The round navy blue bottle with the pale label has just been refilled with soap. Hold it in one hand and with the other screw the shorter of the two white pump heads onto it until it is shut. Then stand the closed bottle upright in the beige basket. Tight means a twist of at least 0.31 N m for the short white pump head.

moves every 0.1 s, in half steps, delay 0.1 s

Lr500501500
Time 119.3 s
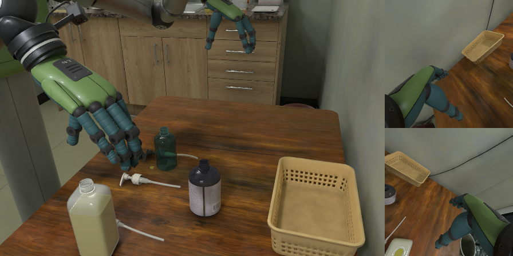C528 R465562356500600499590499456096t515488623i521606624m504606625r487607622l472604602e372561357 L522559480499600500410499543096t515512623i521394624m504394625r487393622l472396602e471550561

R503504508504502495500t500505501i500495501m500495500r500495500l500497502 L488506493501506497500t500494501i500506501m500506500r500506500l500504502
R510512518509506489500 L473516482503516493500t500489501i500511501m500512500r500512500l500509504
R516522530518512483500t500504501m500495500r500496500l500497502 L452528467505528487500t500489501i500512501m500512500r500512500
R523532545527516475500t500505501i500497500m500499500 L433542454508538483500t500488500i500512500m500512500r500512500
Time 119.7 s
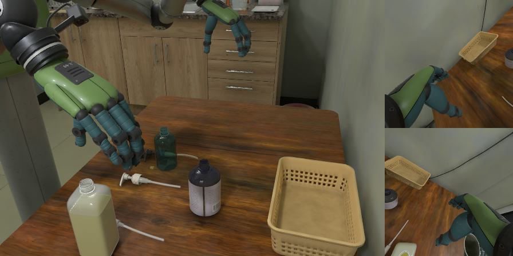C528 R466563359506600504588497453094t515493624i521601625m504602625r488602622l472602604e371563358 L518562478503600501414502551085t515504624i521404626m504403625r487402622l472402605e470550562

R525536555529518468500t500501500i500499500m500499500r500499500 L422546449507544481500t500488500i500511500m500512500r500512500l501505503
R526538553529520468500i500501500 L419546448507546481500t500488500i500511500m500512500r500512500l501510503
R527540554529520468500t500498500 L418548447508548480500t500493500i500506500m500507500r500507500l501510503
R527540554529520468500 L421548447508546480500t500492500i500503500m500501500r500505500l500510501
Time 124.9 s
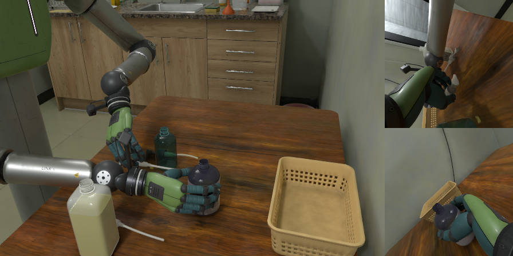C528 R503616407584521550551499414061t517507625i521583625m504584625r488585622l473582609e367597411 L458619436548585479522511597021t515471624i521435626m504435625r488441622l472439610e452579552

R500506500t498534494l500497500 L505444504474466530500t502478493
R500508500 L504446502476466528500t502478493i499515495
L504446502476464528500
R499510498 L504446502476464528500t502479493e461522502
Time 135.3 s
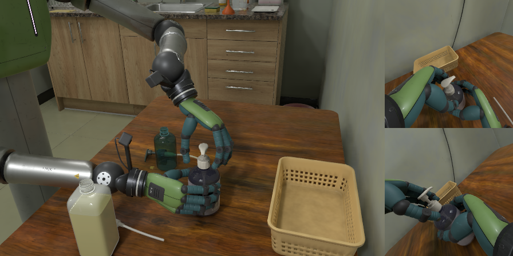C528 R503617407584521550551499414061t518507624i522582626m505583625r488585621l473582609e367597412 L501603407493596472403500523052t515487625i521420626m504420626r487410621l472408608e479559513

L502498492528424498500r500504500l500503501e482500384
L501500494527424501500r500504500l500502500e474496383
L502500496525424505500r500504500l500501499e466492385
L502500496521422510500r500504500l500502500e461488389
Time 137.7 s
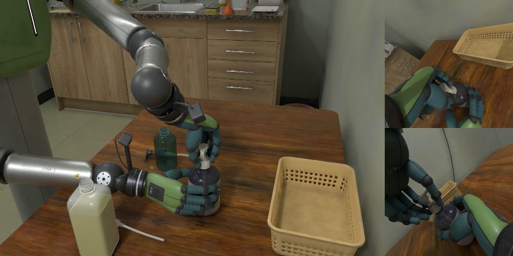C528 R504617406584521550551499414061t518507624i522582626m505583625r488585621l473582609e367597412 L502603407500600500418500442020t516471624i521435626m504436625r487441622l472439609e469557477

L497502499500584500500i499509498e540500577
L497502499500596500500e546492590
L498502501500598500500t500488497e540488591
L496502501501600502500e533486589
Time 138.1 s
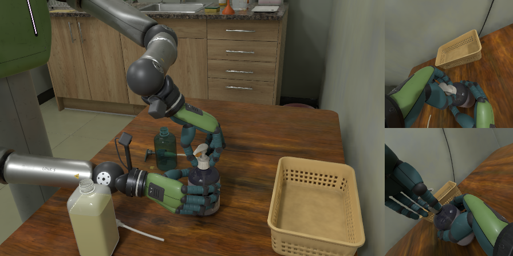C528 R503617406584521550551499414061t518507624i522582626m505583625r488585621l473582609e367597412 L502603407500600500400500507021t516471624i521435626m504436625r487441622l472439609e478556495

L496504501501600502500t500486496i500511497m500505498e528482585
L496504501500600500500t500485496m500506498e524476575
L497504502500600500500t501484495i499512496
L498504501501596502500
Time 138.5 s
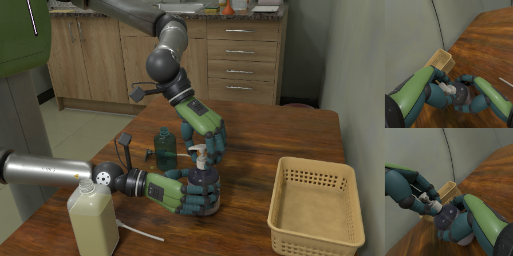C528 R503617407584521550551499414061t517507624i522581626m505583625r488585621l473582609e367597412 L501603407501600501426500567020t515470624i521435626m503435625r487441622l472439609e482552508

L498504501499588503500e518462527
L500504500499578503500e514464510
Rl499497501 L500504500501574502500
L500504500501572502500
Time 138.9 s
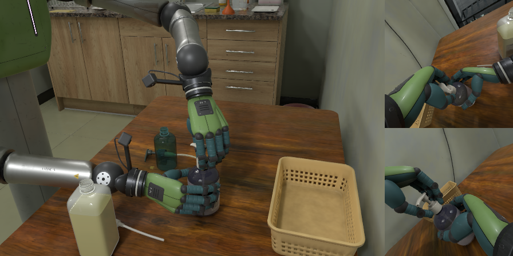C528 R503617407584521550551499414061t517507624i522581626m505583625r488585621l473582609e367597412 L501603407500600500482500598020t515470624i520435625m503436625r487441622l472439609e486545514

L500504500501572502500
L501506502502578499500
Rl499499500 L501506502502586499500
L501506502503590501500
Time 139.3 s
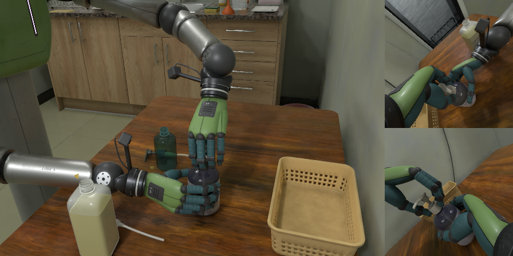C528 R503617407584521550551499414061t517506624i522581626m505583626r488585621l473582609e367597412 L502603407501600500538500592020t515471624i520435625m503436625r487441622l472439609e486545508

L501506502503598501500
L501504502503590501500
Rt502538493l500497500 L503504501503572501500
L501504502504546499500
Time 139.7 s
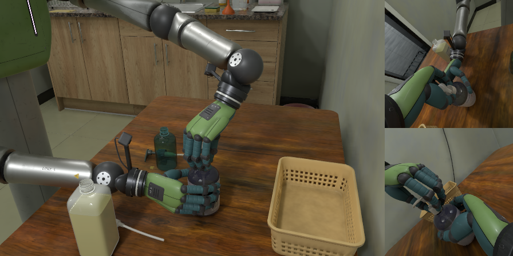C528 R503617407584521550551499414061t517507624i522581626m505583625r488585621l472582609e367597412 L502603407500600498587501548020t516471624i520435625m503436625r487441622l472439609e481543488

L501504502504522499500
hold
hold
hold
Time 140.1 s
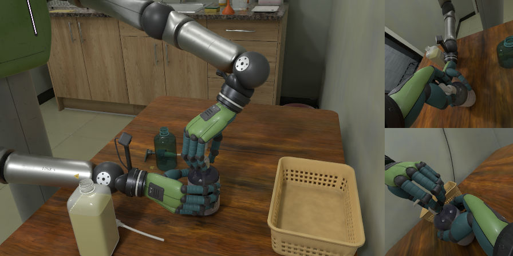C528 R503617407584521550551499414061t517507624i522581626m505583625r488585621l473582609e367597412 L502603407499600499594501535020t516471624i520435625m503437625r487441622l472439609e477540477

L499504503502498499500t500491498i500506499m501503499
L499504503502496499500t500499500i500501500m500501500
Lt500501500i500499500m500499500r500499500l500499500
L501504504502496499500t500501500i500498500m500498500r500498500l500498500
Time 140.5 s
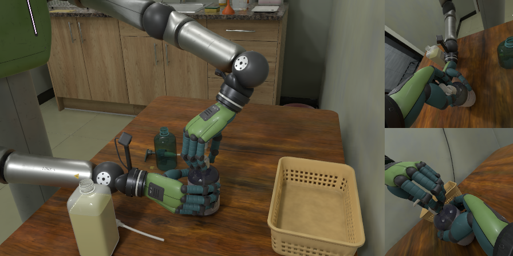C528 R503617407584521550551498414061t517506624i522581626m505583625r488585621l473582609e367597412 L501603407500600499593501536022t516473624i520435626m503436625r487441622l472439609e478540478

L502502506t500501500i500498500m500497500r500497500l500497500
L504502507503496501500t500502500i500497500m500497500r500497500l500497500
L503500505t500507500i500492500m500491500r500490500l500489500
L502500506500494500500t500512500i500487500m501485499r500485500l499482500
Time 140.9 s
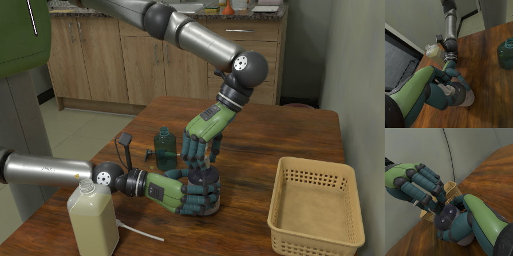C528 R503617407584521550551499414061t517507624i522581626m505583626r488585621l473582609e367597412 L502603408500600500592500538028t516475624i521432625m503432625r487438622l472436610e478541480

L501500504499476498500t500512500i500488500m501484499l499484500e519506545
L500500500500454500500m501492500r500488500l501489499e524512571
L499502498498428501500m500499501r500492500e526520596
L499502498497410499500e523520610
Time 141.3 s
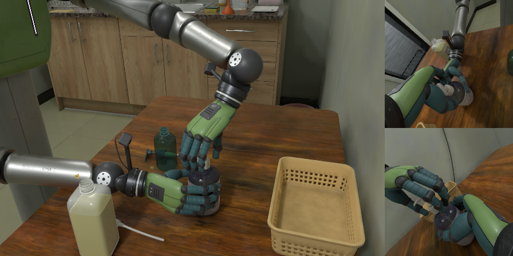C528 R503617407584521550551499414061t518507624i522582626m505583626r488585621l473582609e367597412 L502603409500600500580499560054t515487624i521419626m504416625r487421622l472417609e482542489

L498500501497406499500m500501500e516510603
L496498498497410502500e513498583
L496498498497416502500e510490561
L499498498497422499500e504498541
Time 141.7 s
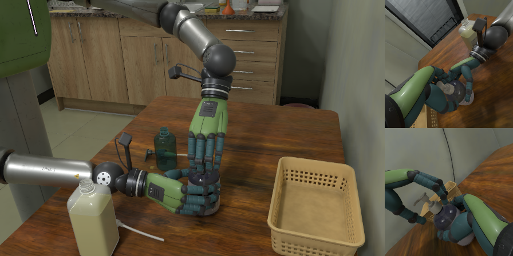C528 R503617407584521550551499414061t518507624i522582626m505583626r488585621l473582609e367597412 L502603409500600500524500597055t515488624i521418625m504418625r487418622l473416609e486544509

Rl501497500 L499500498498424501500
L499502498498426501500
L501500497500424500500
L501498497500420500500
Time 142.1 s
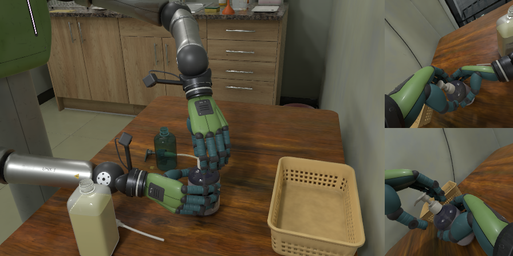C528 R503617407584521550551499414061t518507624i522582626m505583625r488585621l473581609e367597412 L501603408500600500461500592055t515488624i521418625m504418625r487418622l473416609e486545515

L502498496498410501500
L503500498498400501500
L503500498500398500500e480526431
L503500498502398499500e477518416
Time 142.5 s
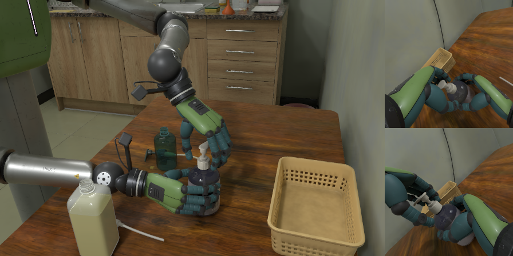C528 R503617407584521550551499414061t518507624i522582626m505583625r488585621l473581609e367597412 L502603408499600499414500552055t515488624i521418625m504418625r487418622l473416609e483551510

L503500498502396499500e471518406
L502500499500396500500e461518403
L503500501501394502500e457512401
L503502501501396502500e453502401
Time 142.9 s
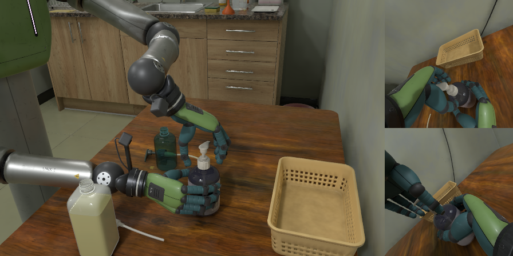C528 R503617407584521550551499414061t518507624i522582626m505583625r488585621l473581609e367597412 L502603408500600498406500467055t515488624i521418625m504418625r487418622l473416609e475556486

L501502502503400501500e454492406
L498502501501406502500e469462415
L500500500501422502500e485442431
L504498502502442499500e490448449
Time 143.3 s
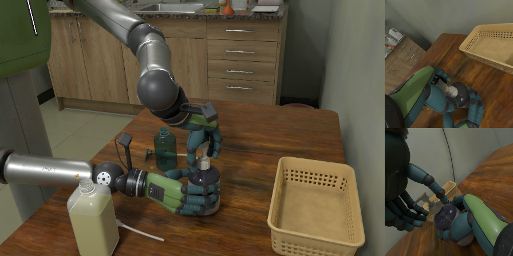C528 R503617406584521550551499414061t518507624i522582626m505583625r488585621l473581609e367597412 L502603408500600499443499418055t515488624i521418625m504418625r487418622l473416609e468552472

L501498502500466500500e491474472
hold
hold
hold
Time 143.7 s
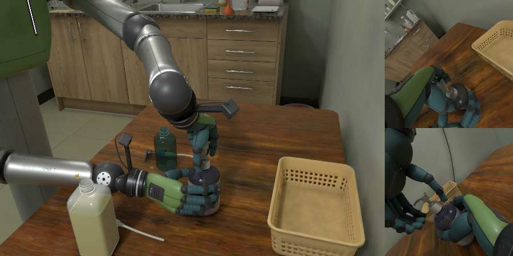C528 R503617407584521550551499414061t518507624i522582626m505583625r488585621l473581609e367597412 L502603408500600500462500407055t515488624i521418625m504418625r487418622l473416609e467545465

L498502494t500495500i500505500m500505500r500505500l500506500
L496504491t500489500i500511500m500511500r500511500l500512500
L497502492t500488500i500512500m500512500r500512500l500513500e496490491
Lt500489500i500512500m500512500r500512500l500513500
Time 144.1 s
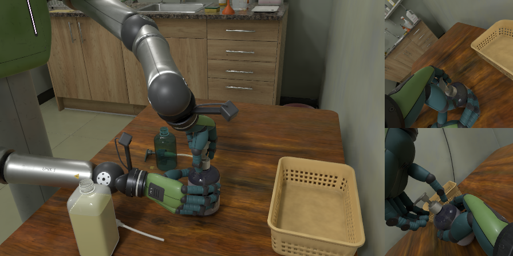C528 R503617407584521550551499414061t518507624i522582626m505583625r488585621l473581609e367597412 L502603407500600500462500408036t515479624i521428626m504427625r487427622l472427609e466545463

Rl499497501 Lt500490500i500511500m500511500r500511500l500505500
Lt499492500i501500500m500505500r500506500l500505500
Lt500500499i500502500m500500499r500505500l500505500
Lt500493498i500505499m500500499r500504500l500505500
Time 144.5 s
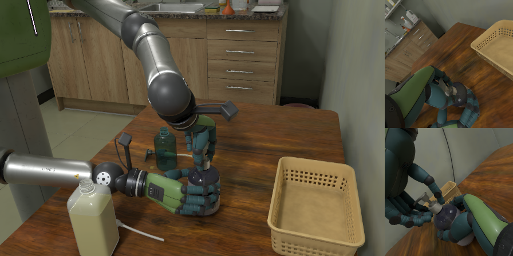C528 R503617406584521550551499414061t518507624i522581626m505583626r488585621l473581609e367597412 L502603407500600500462500408024t515473625i521433626m504436626r487437622l472434609e466544463

Rl501498500 Lt501488496i499511497m500503498
L500500500500502500500t501484496m500504499
L500502500500512500500t501483495i500509497m500504499l500501500
L500502500502526499500i500508498r500501500e516500520
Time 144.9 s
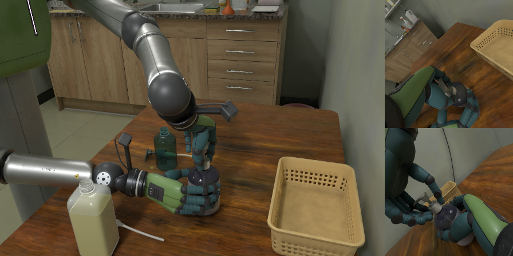C528 R503617406584521550551499414061t518507624i522581626m505583626r488585621l473581609e367597412 L502603407500600499460499408021t516473624i521436625m504436624r487441622l472438609e466544463

L499502498502544499500t501488497i500507499m500503500l500501500e528500534
L499502498503562501500e536502550
L500502500501578502500t500489497i499508498m500503499e544500565
Rt500538492l500498500 L497502499500586500500t499487496i499509497m501504498e546494575
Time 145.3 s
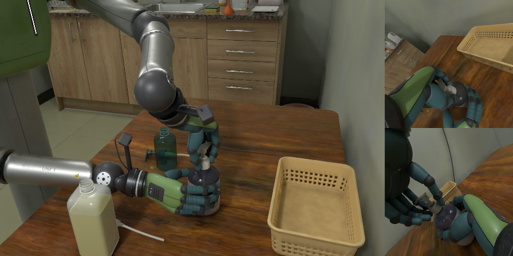C528 R503617406584521550551499414061t518507624i522581626m505583626r488585621l473582609e367597412 L502603407500600500428500430021t517472624i521435626m504436625r487441622l472439609e472545471

L497502499500592500500t499485496i499510497e545488578
L497502499500592500500t499484495i500511496m501505498e536492579
L497502499500592500500
L496502501500592500500t499486496i500510497m500505498
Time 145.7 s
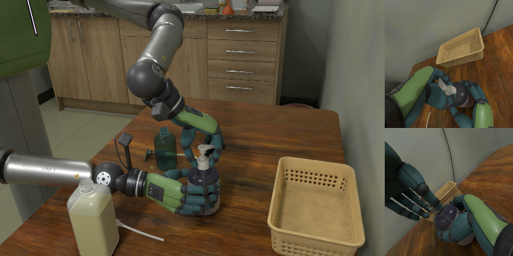C528 R503617407584521550551499414060t517506624i522581626m505583625r488585621l473582609e367597412 L502603407500600500400500492020t516471624i521435625m504436625r487441622l472439609e481543487

L497502499500590500500t500485496i499511497
L497504499501590502500m500506498e521478570
L498504501501592502500e518474563
L498504501498592501500e514474553
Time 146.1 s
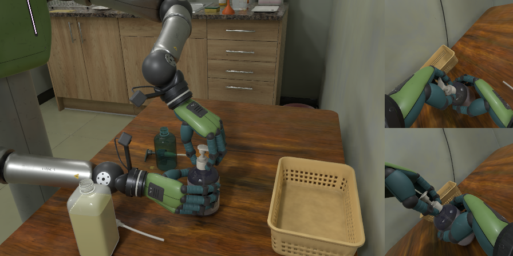C528 R503617407584521550551499414061t517506624i522581626m505582626r488585621l473582609e367597412 L501603407500600501424500565020t516470624i521435625m504435625r487441622l472439609e488538507

L498504501498584501500
L498504501501576502500
L500504500501572502500
L500504500499564503500
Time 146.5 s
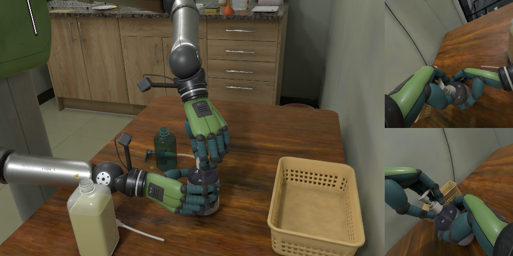C528 R503617407584521550551499414061t517506624i522581626m505582626r488585621l473582609e367597412 L501603407501600501468500595020t515471624i521435625m503435625r487441622l472439609e489533512

L500504500499562503500
L502504499501564502500
L502504499500566500500e486544476
Rt502539493r499496500 L502504499501570502500e482556462
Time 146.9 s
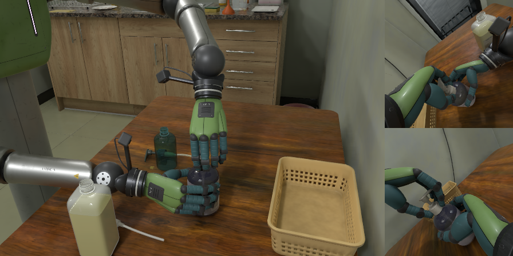C528 R503617407584521550551499414061t517506624i522581626m505582626r488585621l473582609e367597412 L501603407501600500516500599020t515471624i521435625m504436625r487441622l472439609e489534510

L503504501503578501500
L503504501503586501500
L500504500502574503500
L500504500502554503500
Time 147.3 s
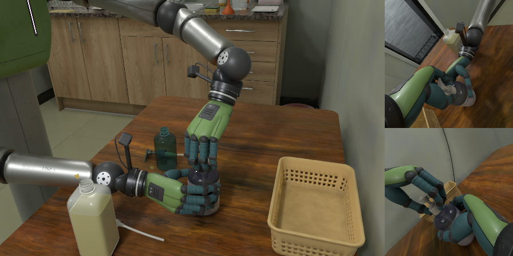C528 R503617407584521550551499414061t517506624i522581626m505582626r487585621l473582609e367597412 L501603407501600499569500573020t516471624i521436625m504436625r487441622l472439609e485542499

L500504500503532501500
hold
hold
L500504500501498502500t500487497i499508498
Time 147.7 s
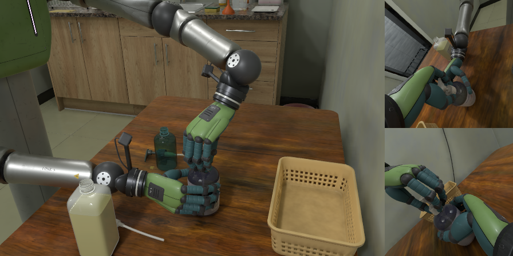C528 R503617407584521550551499414061t517506624i522581626m505582626r487585621l473582609e367597412 L501603407501600499581500558020t516471624i521436625m504436625r487441622l472439609e482541489

L500504500501496502500t500495499i500503499m500502499
L499504498t500501500i500499500m500499500
L498502497503492501500t500501500r500498500l500498500
L495502496501474502500t500501500i500498500m500498500r500497500l500497500
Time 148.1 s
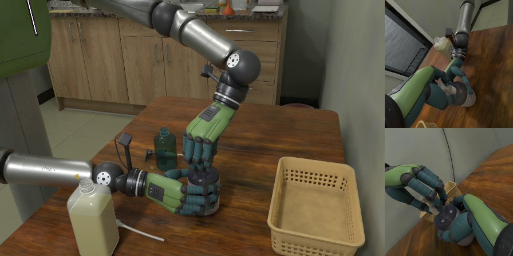C528 R503617407584521550551499414061t517506624i522581626m505582626r487585621l473582609e367597412 L501604407500600499580500559023t516473624i521435625m504436625r487441622l472439609e483541489

L496502498501454502500t500501500i500497500m500497500r500497500l500497500e515504555
L496502498500434500500t500503499i500495500m500494500r500494500l500494500e518500573
L495500496498418501500t500509499i500490500m500489500r500488500l499485500e518494580
L494498499497418502500t500515499i500487500m500486500r500483500l500485501e515486569
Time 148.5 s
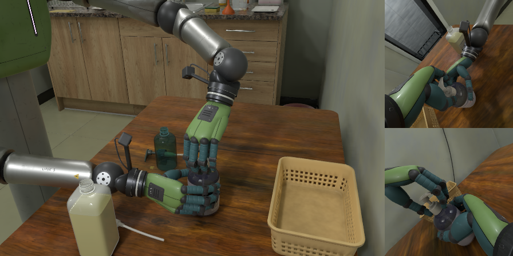C528 R503617406584521550551499414061t517506624i522581626m505582626r487584621l473582609e367597412 L501604406501600501550499586032t515478624i521430625m504431625r487436622l472433609e485542500

L500498500497428499500t500511500l501488500
L500498500498434501500t500505500r500490500l501493500e508486533
L499498498498432501500e505490521
Rt502539493r501495500l499497501 L499500498500432500500l500497500
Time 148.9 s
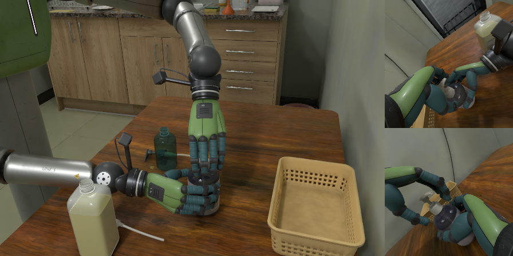C528 R503617407584521550551499414061t517506624i522581626m505582626r487584621l473582609e367597412 L500604406500600500498500600055t515489624i521419625m504418625r487419622l472417610e488538511

L499500498500432500500
L500500500498426501500
Rl500499500 L502500499498416501500
L503500498500410500500e488528460
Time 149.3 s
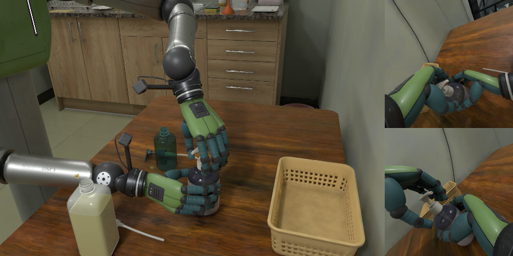C528 R503617406584521550551499414061t518506624i522581626m505582626r488584621l473581609e367597412 L500604406500600500446500584055t515489624i521419625m504418625r487418622l472415610e488540512

L502500499500402500500e484526441
L502498499500396500500e479526425
L503500498500396500500e471524414
L502500499500396500500e465522408
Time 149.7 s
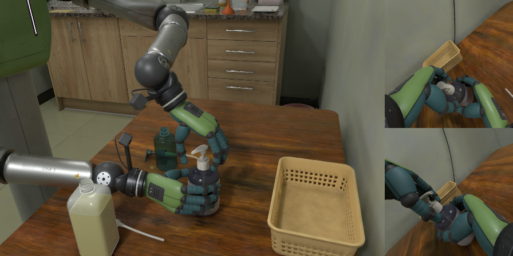C528 R503617406584521550551499414061t518506624i522581626m505582626r488584621l473582609e367597412 L500603406499600499403500525055t515489624i521419625m504418625r487417622l472415610e484546501

L500502500502394499500e458518405
L500500500503394501500e451514403
L500500500501396502500e448508405
L500502500501404502500e449500414
